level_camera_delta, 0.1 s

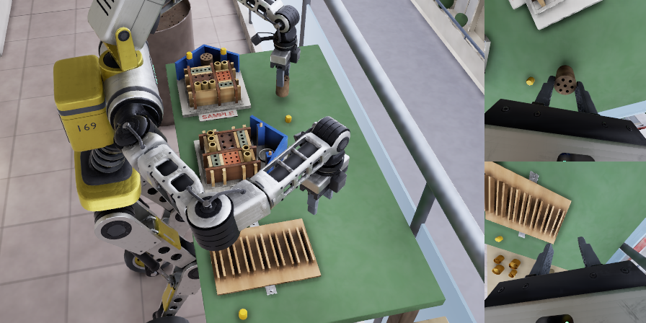R 163 941 731, 0 100 0, 67 0 74, 49. L 110 1025 1275, 1 100 0, 39 0 92, 40. Base. Camera 1112, -1 74 67, 100 2 0

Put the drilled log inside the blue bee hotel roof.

R500500500 L494459471500492500490 B500500500
